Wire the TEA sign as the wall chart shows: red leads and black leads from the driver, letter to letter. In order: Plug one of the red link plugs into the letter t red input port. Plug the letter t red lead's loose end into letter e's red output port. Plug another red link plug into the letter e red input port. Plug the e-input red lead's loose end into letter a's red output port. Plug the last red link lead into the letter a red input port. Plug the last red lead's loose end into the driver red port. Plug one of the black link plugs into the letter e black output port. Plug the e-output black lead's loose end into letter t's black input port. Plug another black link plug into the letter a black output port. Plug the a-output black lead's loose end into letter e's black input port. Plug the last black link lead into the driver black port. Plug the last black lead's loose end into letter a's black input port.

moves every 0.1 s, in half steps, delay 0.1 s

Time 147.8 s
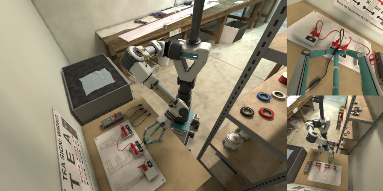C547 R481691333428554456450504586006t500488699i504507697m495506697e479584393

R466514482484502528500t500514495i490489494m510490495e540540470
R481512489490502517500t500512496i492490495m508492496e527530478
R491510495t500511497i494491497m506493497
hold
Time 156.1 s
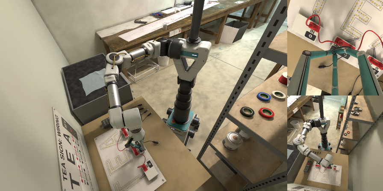C547 R473694328498600495449503586004t500492697i508503698m492504697e448600414

R504486501t500492500i509506501m491505501
R504480501i505503500m495503500
R504476501t500502500i499499500m501499500
R509468503500504500500
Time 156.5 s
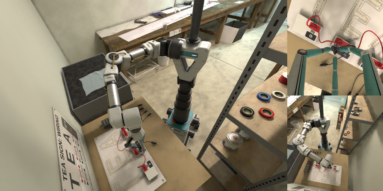C547 R473692328498600495449503586031t500478699i519511700m481511699e448599414

R518462509500512500500
R534466518500526500500
R549478528503540499500
R564502536505554498500e508484494
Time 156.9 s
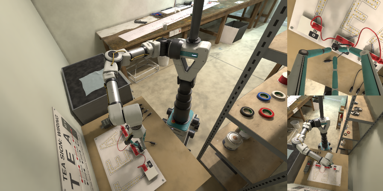C547 R476687329498600495455504589026t500480700i517510700m483510700e448596415

R574528541506562496500e511494487
R576546542505564498500
R571554540505558498500
R558552534503546497500
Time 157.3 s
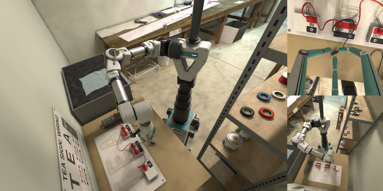C547 R487690336499600498487502599026t500481700i517510700m483510700e450594414

R546546525503532497500
R532532518501520498500
R521520512
R511510506500504500500
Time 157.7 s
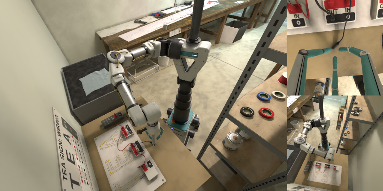C547 R496699341500600500510500599026t500481700i517510700m483510700e451596411

hold
hold
hold
hold
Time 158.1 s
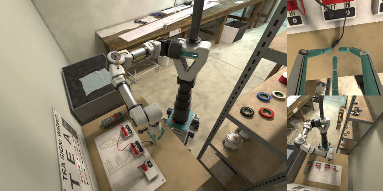C547 R497700341500600500512500599026t500481700i517510700m483510700e451597411

R502496501500494500500
R502496501500486500500
R502496501500474500500
R504498501500462500500
R504496501500448500500
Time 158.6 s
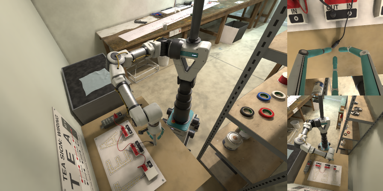C547 R497700341500600500505500600026t500481700i517510700m483510700e451597411

R504496501500440500500
R502496501500436500500
R502496501500434500500
R502496501500434500500e497504503
